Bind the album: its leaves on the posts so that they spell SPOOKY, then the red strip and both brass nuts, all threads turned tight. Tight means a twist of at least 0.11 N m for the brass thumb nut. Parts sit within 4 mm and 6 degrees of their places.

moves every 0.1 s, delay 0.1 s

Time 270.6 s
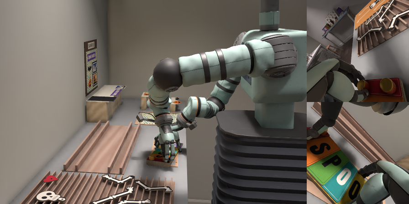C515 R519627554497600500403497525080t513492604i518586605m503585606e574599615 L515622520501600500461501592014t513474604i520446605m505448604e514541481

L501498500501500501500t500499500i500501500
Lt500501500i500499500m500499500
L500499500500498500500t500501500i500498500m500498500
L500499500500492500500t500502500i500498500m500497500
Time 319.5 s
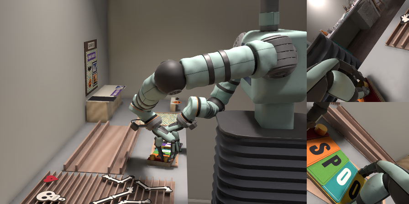C515 R519627555498600500403498524080t513493604i517586605m503586605e574599615 L515622520500600500405500531010t517472604i520450605m504450605e515542472

hold
hold
L501501500500504500500t497470485i499517493
L501501500500508500500
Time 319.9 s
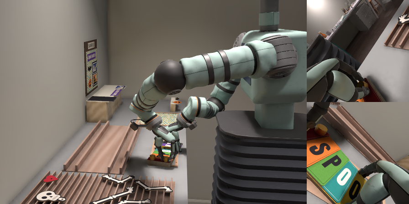C515 R519627554498600500403498524080t512493604i517586605m503586605e574599615 L515622519501600500405501533010t516472604i518449605m503450605e515541472

L501501499500509501500
L501500499500509501500
L501500499500506500500t495470485
hold
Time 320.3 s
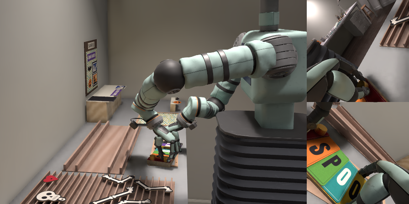C515 R519627554498600500403498525080t512493604i517586605m503586605e574599615 L515622520501600499410501544010t516472604i521450605m503450605e514542474

hold
L501501499500504500500
L501501499500508500500
L501501499500509501500t494470485
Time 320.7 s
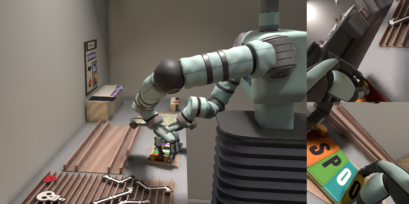C515 R519627554498600500403498525080t512493604i517586605m503586605e574599615 L515622520501600499412501547010t516472604i521450605m503450605e514542475

L501501499500509501500
L501500499501506500500
Lt493470485
hold
